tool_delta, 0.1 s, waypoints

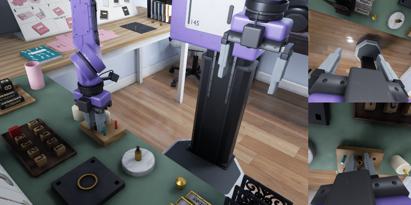R -164 488 605, 0 100 0, -90 0 44, 25. L 196 238 458, 0 100 0, -79 0 61, 94. Base. Camera 528, 1 55 83, 100 -3 0

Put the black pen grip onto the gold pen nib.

R500500500500500500475 L500500500 B500500500
